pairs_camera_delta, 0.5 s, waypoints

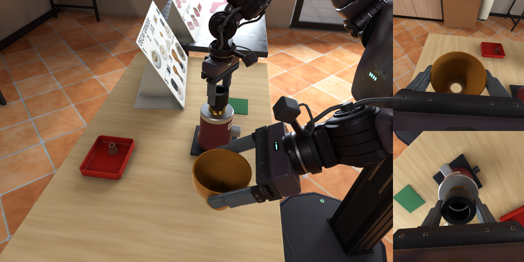R 63 -101 794, -2 75 66, -63 51 -59, 59. L 39 72 458, -83 32 45, 15 -66 74, 94. Base. Camera 641, 2 -75 -67

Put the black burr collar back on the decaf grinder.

R: position x=+0 y=+10 z=+9 rotation rx=-0.1 ry=+0.0 rz=+0.0 grip=-10 | L: position x=+0 y=+0 z=+0 grip=-6 | base forward=+0 left=+0 turn_left=+0.0
